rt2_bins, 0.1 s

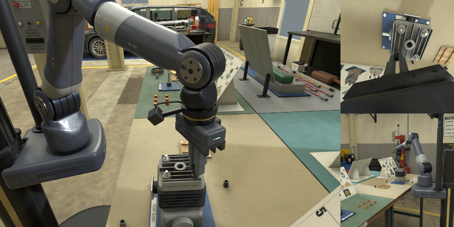R 393 -392 192, 0 0 -100, -18 98 0, 12. Base. Camera 243 -713 505, 25 86 -46, 96 -29 -3

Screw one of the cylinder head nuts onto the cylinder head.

0 128 128 128 128 128 84 238 128 128 128
